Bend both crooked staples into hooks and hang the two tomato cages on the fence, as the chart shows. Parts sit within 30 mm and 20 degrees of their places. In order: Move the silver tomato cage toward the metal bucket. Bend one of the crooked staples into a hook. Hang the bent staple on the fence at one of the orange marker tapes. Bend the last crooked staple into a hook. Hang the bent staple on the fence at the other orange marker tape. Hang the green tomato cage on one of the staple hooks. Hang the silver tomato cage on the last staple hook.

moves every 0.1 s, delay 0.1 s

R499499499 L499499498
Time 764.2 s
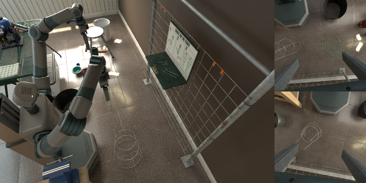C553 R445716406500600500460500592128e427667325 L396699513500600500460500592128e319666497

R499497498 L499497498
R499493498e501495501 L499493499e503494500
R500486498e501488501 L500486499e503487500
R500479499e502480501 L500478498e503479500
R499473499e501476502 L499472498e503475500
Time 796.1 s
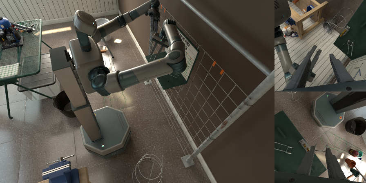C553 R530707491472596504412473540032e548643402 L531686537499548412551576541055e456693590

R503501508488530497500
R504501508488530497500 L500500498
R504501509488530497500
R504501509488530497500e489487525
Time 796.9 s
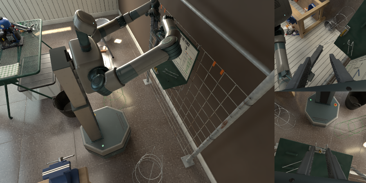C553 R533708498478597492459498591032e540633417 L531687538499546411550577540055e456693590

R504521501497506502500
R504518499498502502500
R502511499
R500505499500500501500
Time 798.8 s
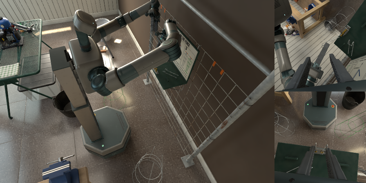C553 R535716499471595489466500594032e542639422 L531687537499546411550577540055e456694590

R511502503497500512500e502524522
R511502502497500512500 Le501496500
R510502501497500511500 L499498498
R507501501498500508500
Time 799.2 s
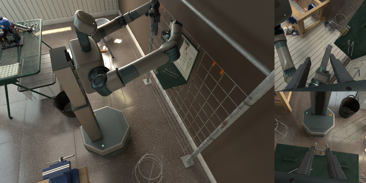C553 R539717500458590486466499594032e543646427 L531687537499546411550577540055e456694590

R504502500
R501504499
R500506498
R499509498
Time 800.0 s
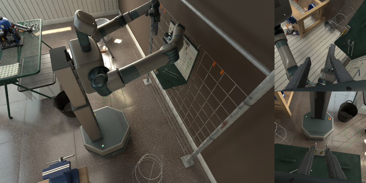C553 R541721501453587484466499594032e544652431 L531686537499546411550577540055e456693591

hold
R499499498
hold
hold
R499502498
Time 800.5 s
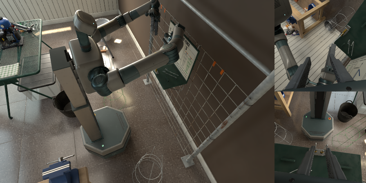C553 R541721501453587484466499594032e544653431 L531686537499546411550577540055e456693591

R499505498
R499511499
R500514499
R500514499
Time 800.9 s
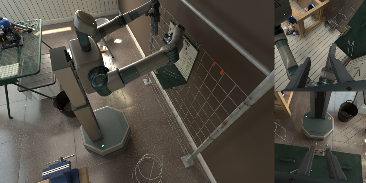C553 R541723501453587484466499594032e544653431 L531686537499546411550577540055e456693591

R499511498
R496506497501500497500
R492502495502500493500e500488491
R487500494504500488500e500479483
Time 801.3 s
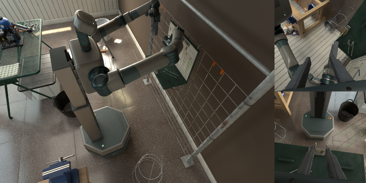C553 R541727501454587484466499594032e545656431 L531687537499546411550577540055e456693591

R483501492505500485500e498472479
R481502492506500483500e496470478
R479503491506499481500
R478504491506499480500
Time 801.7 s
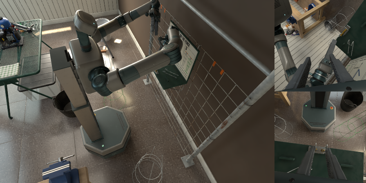C553 R538727500469595491467499594032e544646423 L532687537499546411550577540055e456693591

R478506491506499480500
R479507491506499481500
R480508492506499481500
R481509492506499481500e482470506
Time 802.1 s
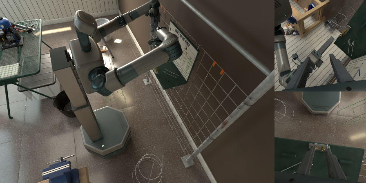C553 R533728498496600500466498594032e540633417 L531686537499546411550577540055e456693591

R481511492506499481500e478469512
R482512492506499481500e475471519
R482513493505499481500e475477525
R484514493505499481500
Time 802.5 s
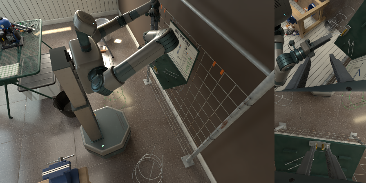C553 R530729497518598509466498594032e532620419 L531686537499546411550577540055e456693591

R485515493505500481500
R486516493506500481500
R487517494506500480500
R488518494506499480500e491520548
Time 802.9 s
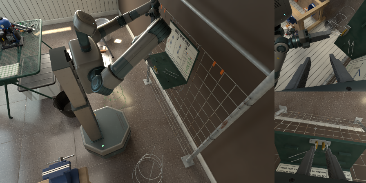C553 R526732495543589517465499594032e523614429 L531686537499546411550577540055e456693591

R490518494506499480500e499533549
R491518495506500481500e504545548
R492518496506500481500e505552549
R493516497505500484500e504551542
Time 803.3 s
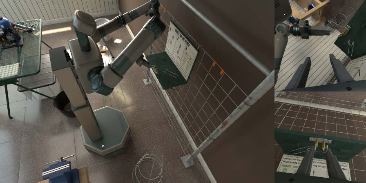C553 R524737494566570526465499594032e520622446 L531686537499546411550577540055e456693591

R494514497504500488514e504544532
R495510498502500494500
R498504499501500497500
hold
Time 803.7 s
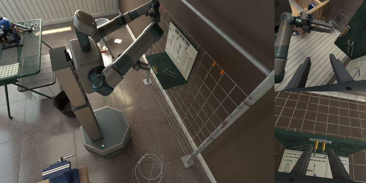C553 R522742494577557529465499594046e520637458 L532687537499546411550577540055e456693591

R499499498500500501500
R500500498498500506500e517501480
R500501499495500513500e531501461
R501503498492500523500
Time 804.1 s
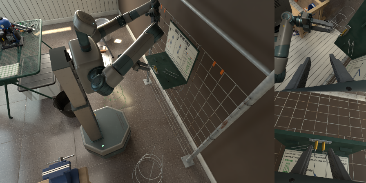C553 R522742494577557529465500594046e521638457 L531686537499546411550577540055e456693591

R501503498489500530500
R499502498488500535500
R497501499488500537500
R496499500488500538500
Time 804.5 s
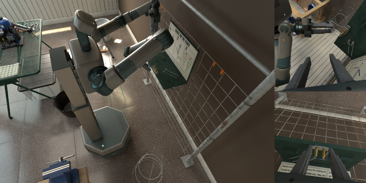C553 R522743493556581519465501594046e534635437 L532686537499546411550577540055e456692591

R496498501488500539500
R495497500488500539500
R495496499488500539500
R495495498488500538500
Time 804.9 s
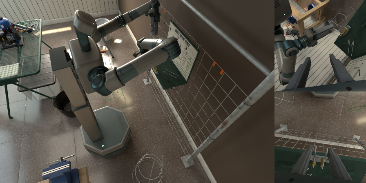C553 R521743494515599505466501594046e542638421 L531686537499546411550577540055e456692591

R495494498488499537500
R495494498490499532500
R495495498492499525500
R496496498495500515500
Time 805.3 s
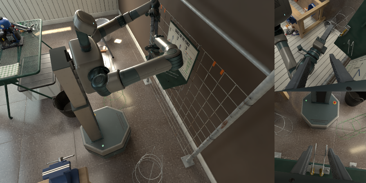C553 R521742493477597492466500594046e548654418 L531686537499546411550577540055e456692591

hold
hold
hold
hold
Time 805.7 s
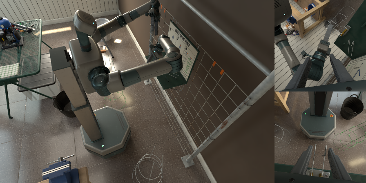C553 R520740493460591486466499594046e549659420 L531686537499546411550577540055e456692591

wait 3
R499499499500500500460
R499499499500500500460
R499499499500500500460
hold
hold
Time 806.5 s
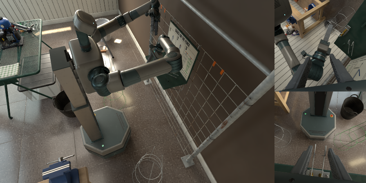C553 R520740494460591486466500594046e549659420 L531686537499546411550577540055e456693591

R500500498500500500468
hold
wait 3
R498504497500500498500
R497509497501500496500
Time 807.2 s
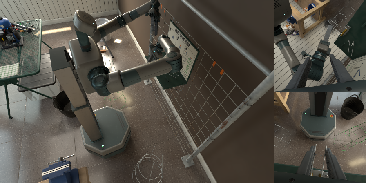C553 R520740493460591486465500594032e549659420 L531686537499546411550577540055e456693591

R496514496502499492500e498493500
R497519496504499487500e498491499
R498522497505500483500e496486500
R500524498507500480500e495484501
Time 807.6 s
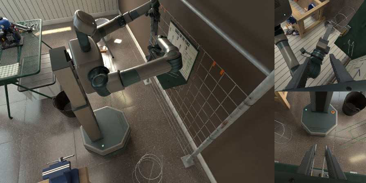C553 R519743493468594488465500594032e549656419 L531686537499546411550577540055e456693591

R502524498507500479500
R503523499507499478500
R505523499507499478500
R506522500507500478500
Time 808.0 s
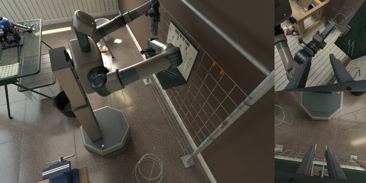C553 R519748493489599496465500594032e546648420 L531686537499546411550577540055e456693591

R508521500507500478500
R510520501507500478500
R511519501506500478500
R512519501506500478500
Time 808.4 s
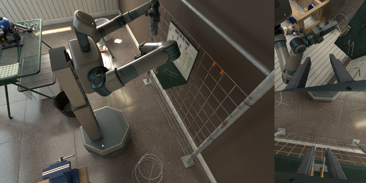C553 R521753494515599506465500594032e542643425 L531686537499546411550577540055e456693591

R514518502507500478500
R515517503507500477500
R516515503507500478500
R516514504506500478500e501537528
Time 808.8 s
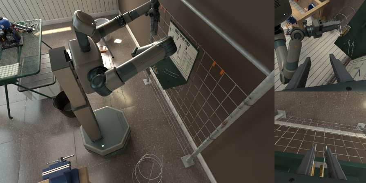C553 R525758495543589516465500594032e539644435 L531686537499546411550577540055e456693590

R515511503505500482500e507545516
R513509503504500485500e510546508
R510507502
R508506501501500495500
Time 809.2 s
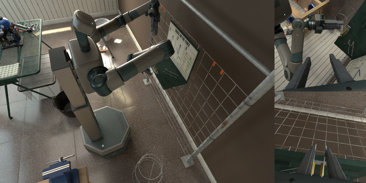C553 R528760496561577522465501594032e539656443 L531686537499546411550577540055e456693590

hold
hold
hold
hold
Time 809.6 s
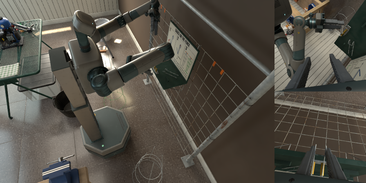C553 R529761496565573523465501594032e540659443 L531686537499546411550577540055e456693590

R503501499499500503500 L500502498497497500500
R500497498498500506500 L500505498494494499500
R497487497497500508500 L498512497488488498500
R495477497497500507500 L496516496481482497500
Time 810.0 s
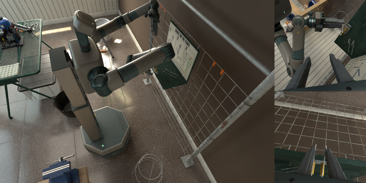C553 R528761496562575522465501594032e540659442 L531688537503543410549578539055e454695591

R496466498498501505500 L493520496476477496500
R496459499499500503500e497465483 L491521497473475496500
R498455501501498504500e498463475 L491522498472475496500
R499453504502494507500e500464464 L493522499471476496500
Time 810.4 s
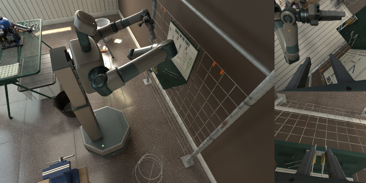C553 R528750496557580520465501594032e541650436 L530695536529517406544585529055e435713597

R500452509505489513500e507470443 L494523499470477496500
R499450514508484519500 L494522500470477495500
R498450519511480524500 L493522501471478495500
R496450523514478526500 L493521503472480495500
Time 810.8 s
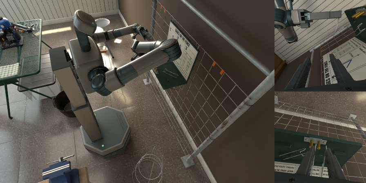C553 R527734500540586531454490588032e542638420 L528702536553484417544589511055e413734594

R496453526516477526500 L494517504478485496500e471562454
R496457527518478526500 L495512503484490497500e483547460
R496463528521479525500 L497506502e493528474
R495468528523479524500 L499502500496498499500
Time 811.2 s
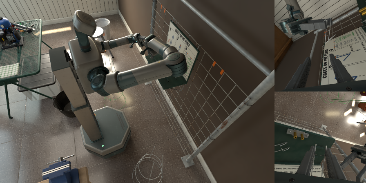C553 R525720507508587549441464573032e547641396 L526708537564464432547588498055e400755580

R495475528525480522500
R495481528526480521500
R494490528528481519500
R494496527529482517500
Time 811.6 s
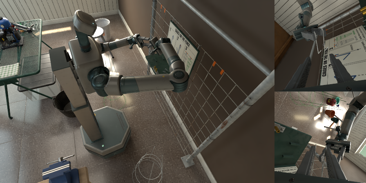C553 R523710518468566568442429540032e553663388 L526708537565462435547588496055e400758577

R494502523527485514500
R495504518522488510500
R496504511514493506500
R496503505507497503500 L498499499
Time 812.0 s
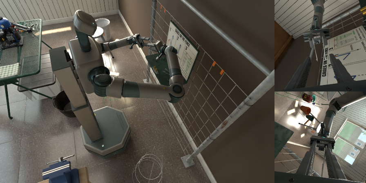C553 R522710525448540575449415511032e554693390 L526709537565462435547588496055e400758577

hold
R498500499
hold
hold
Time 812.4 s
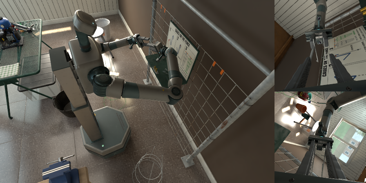C553 R521711527445534576451413504032e554700391 L525709537565461435548588496055e400758577

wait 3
R498500499
hold
hold
R499499499
hold
hold
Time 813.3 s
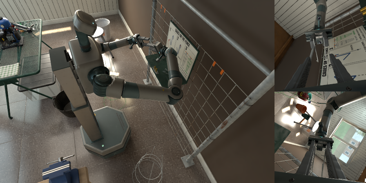C553 R521711527445534576451413504032e554700391 L525709537565461435548588496055e400758576

L502497496
L505496493e509504496
L509493488e515508492
L512491485e518507491
L514489484500499499500e520503494
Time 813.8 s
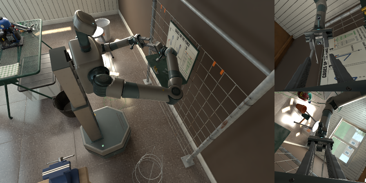C553 R521711527445534576451413504032e554700391 L528707535565461435548588496055e402759575

L514490484e519500497
L511492486e516500498
L508493489e513499499
L505496493e509499499
